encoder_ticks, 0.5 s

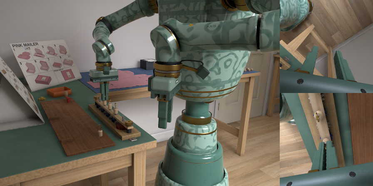R joints 61 50 -92 119 84 -92 11, 338 -204 83, 0 -1 -100, 100 1 0, 3. L joints 55 64 -72 125 98 -101 -139, 348 279 153, 1 -1 -100, 76 65 0, 35. Torso joints 394. Base. Camera 694 790 403, -45 -85 -28, -88 47 1
2746,2616,1000,3402,3009,996,2168,3,2676,2782,1230,3470,3161,895,468,35,394,0,0,2048

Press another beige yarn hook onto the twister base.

2752,2619,1000,3410,3019,989,2175,0,2677,2783,1230,3472,3163,894,469,35,393,0,0,2048
